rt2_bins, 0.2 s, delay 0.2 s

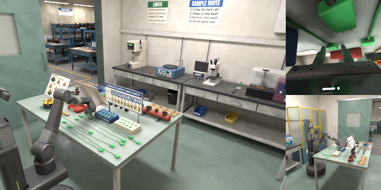R 664 277 19, 29 71 -65, -93 37 -1, 43. Base. Camera -378 -1280 948, 73 58 -36, 63 -77 4

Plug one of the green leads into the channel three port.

0 128 128 128 128 129 128 247 128 128 128
